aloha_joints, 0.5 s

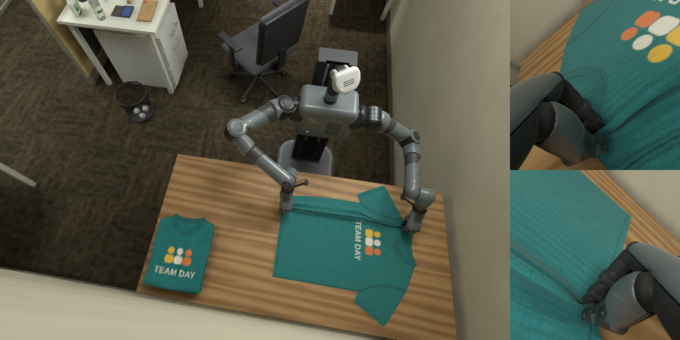R joints 87 69 -94 117 -127 58 -98, 515 -120 18, 0 0 -100, 100 0 0, 0, tips 16 36 124, 24 50 125, 6 50 125, -13 48 120. L joints -9 59 12 110 56 -65 9, 513 488 18, 1 -1 -100, -100 1 -1, 1, tips 16 -35 124, 24 -53 126, 6 -53 125, -13 -49 122. Torso joints 503. Base. Camera 1008 -208 1557, -41 -7 -91, -16 99 0
[-0.151, 1.022, 0.204, 1.922, 0.978, -1.131, 0.158, 0.01, 0.016, -0.035, 0.124, 0.024, -0.053, 0.126, 0.006, -0.053, 0.125, -0.013, -0.049, 0.122, 1.513, 1.206, -1.633, 2.046, -2.210, 1.018, -1.715, 0.00, 0.016, 0.036, 0.124, 0.024, 0.050, 0.125, 0.006, 0.050, 0.125, -0.013, 0.048, 0.120, 0.503, 0.000, 0.000, 0.000]

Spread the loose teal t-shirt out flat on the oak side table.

[-0.146, 1.027, 0.205, 1.919, 0.983, -1.138, 0.159, 0.00, 0.022, -0.070, 0.107, 0.022, -0.030, 0.114, 0.006, -0.042, 0.119, -0.012, -0.048, 0.121, 1.517, 1.210, -1.632, 2.046, -2.201, 1.020, -1.723, 0.00, 0.022, 0.072, 0.106, 0.022, 0.028, 0.114, 0.006, 0.039, 0.119, -0.013, 0.048, 0.120, 0.503, 0.000, 0.000, -0.001]
